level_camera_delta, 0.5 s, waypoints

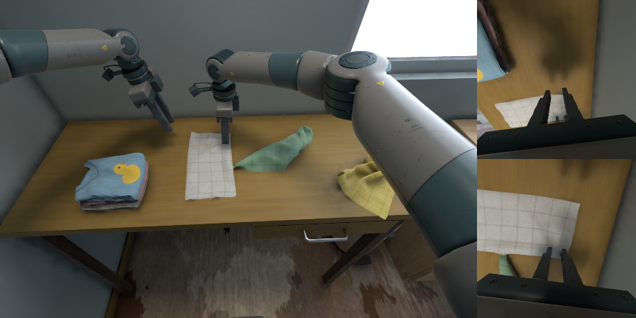R -45 565 592, -2 100 0, -5 0 100, 24. L -226 498 585, 25 97 1, -5 0 100, 30. Base. Head -3 49. Camera 1419, 0 75 66, 100 0 0

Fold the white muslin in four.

R500502493500500500491 L500500500 B500500500
